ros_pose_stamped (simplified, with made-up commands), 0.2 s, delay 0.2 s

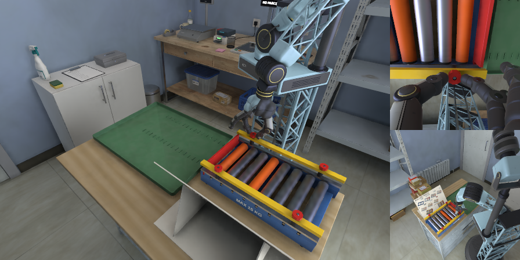R 343 321 135, 3 -5 -100, 44 -90 6, 23, tips 0 -25 176, 30 94 176, 0 21 178, -30 105 172. Base. Camera 860 931 715, -30 -74 -60, -93 38 0
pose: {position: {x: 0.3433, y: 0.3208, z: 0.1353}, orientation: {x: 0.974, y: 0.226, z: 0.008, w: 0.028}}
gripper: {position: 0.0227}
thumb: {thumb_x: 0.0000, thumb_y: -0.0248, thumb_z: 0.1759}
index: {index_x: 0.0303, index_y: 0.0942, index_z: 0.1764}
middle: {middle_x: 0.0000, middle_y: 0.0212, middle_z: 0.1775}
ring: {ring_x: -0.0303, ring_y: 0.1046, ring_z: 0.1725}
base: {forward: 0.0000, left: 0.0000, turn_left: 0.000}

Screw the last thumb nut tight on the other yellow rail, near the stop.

pose: {position: {x: 0.3440, y: 0.3206, z: 0.1342}, orientation: {x: 0.990, y: -0.140, z: -0.001, w: 0.028}}
gripper: {position: 0.0075}
thumb: {thumb_x: 0.0000, thumb_y: -0.0177, thumb_z: 0.1738}
index: {index_x: 0.0303, index_y: 0.0945, index_z: 0.1767}
middle: {middle_x: 0.0000, middle_y: 0.0118, middle_z: 0.1742}
ring: {ring_x: -0.0303, ring_y: 0.1084, ring_z: 0.1696}
base: {forward: -0.0001, left: 0.0002, turn_left: 0.000}
